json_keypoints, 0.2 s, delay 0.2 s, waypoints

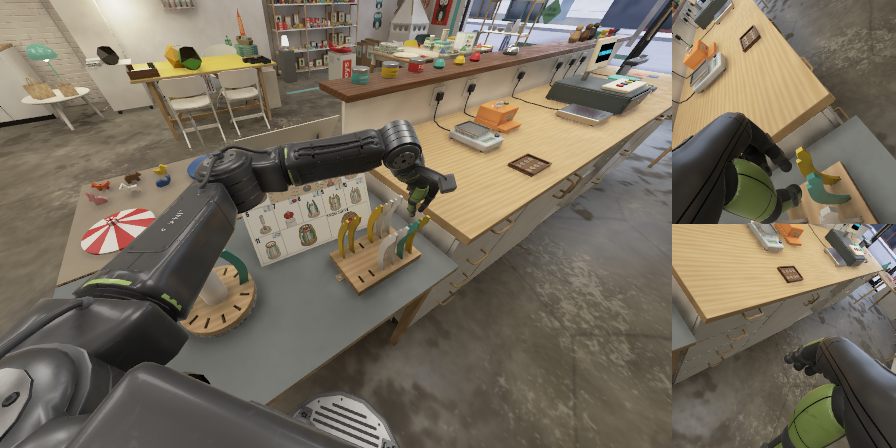R 351 -342 1196, 1 0 -100, 97 -25 1, 96, tips 15 -12 123, 21 106 124, 4 106 125, -13 107 122, -28 104 102. L 559 -50 1029, 2 1 -100, -76 65 -1, 6, tips 15 -32 124, 15 -62 126, 6 -43 74, -10 -40 66, -21 -39 60. Base. Head 17 46. Camera 100 22 1409, 67 21 -72, 30 -96 0
{"right": {"points": [349.7, -341.3, 1316.3, 294.5, -327.0, 1195.9, 406.7, -356.4, 1196.8], "thumb": [15.0, -12.0, 123.1], "index": [21.1, 105.7, 124.2], "middle": [4.0, 106.3, 125.3], "ring": [-12.5, 106.7, 121.6], "little": [-28.1, 104.4, 102.2]}, "left": {"points": [557.2, -50.7, 1149.1, 549.4, -41.2, 1029.0, 569.1, -57.9, 1029.2], "thumb": [15.0, -31.7, 124.3], "index": [15.5, -62.1, 125.7], "middle": [5.9, -43.1, 74.1], "ring": [-10.1, -40.0, 66.1], "little": [-21.5, -39.2, 59.8]}, "base": [0.0, 0.0, 0.000], "head": [0.300, 0.799]}

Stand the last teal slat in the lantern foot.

{"right": {"points": [349.6, -341.5, 1316.2, 294.5, -327.6, 1195.7, 406.9, -356.2, 1196.8]}, "left": {"points": [555.1, -51.2, 1126.4, 546.9, -41.4, 1006.3, 567.3, -58.6, 1006.5], "thumb": [14.9, -30.8, 124.5], "index": [15.3, -62.0, 125.7], "middle": [5.8, -43.2, 74.2], "ring": [-10.1, -40.8, 65.8], "little": [-21.2, -39.3, 59.9]}, "head": [0.298, 0.799]}
